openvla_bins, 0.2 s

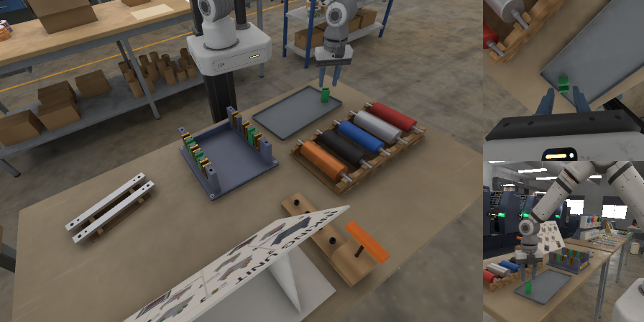R 306 -279 862, 9 68 73, -100 4 9, 36. Base. Camera 552, -9 -68 -73

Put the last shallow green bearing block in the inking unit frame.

128 130 131 128 129 129 84 128 128 128
